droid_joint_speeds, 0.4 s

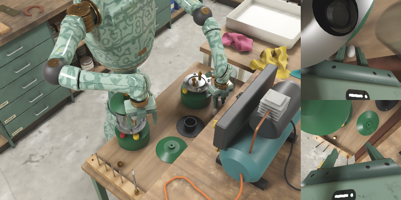R joints 90 63 -93 100 -124 100 -134, 461 -360 247, 0 1 -100, 65 76 0, 85. L joints 69 6 -102 42 103 -72 36, 543 104 19, 1 0 -100, 41 91 0, 32. Torso joints 388. Base. Camera 1049 -919 1209, -48 50 -72, 77 64 -6

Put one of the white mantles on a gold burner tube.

[0.00, 0.00, 0.00, 0.00, 0.00, 0.00, 0.00, 0.22, -0.01, -0.02, 0.01, -0.04, 0.00, 0.00, -0.02, 0.76, 0.000, 0.000, 0.000, 0.000]
